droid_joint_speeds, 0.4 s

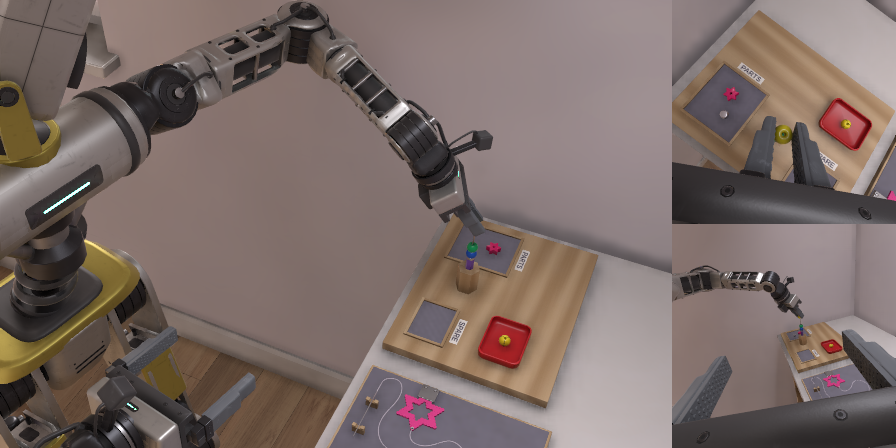R joints 28 26 -10 114 -72 75 -45, 398 -57 358, 0 100 -8, 100 1 5, 110. L joints 34 87 -44 107 54 -64 -115, 444 511 179, 44 33 -83, 59 -80 0, 18. Torso joints 463. Base. Camera 872 -443 1118, -44 59 -68, 80 60 0

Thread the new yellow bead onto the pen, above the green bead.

[0.00, 0.00, 0.00, 0.00, 0.00, 0.00, 0.00, 0.00, -0.09, -0.07, -0.07, -0.07, -0.14, 0.12, 0.08, 0.88, 0.000, 0.000, 0.000, 0.000]
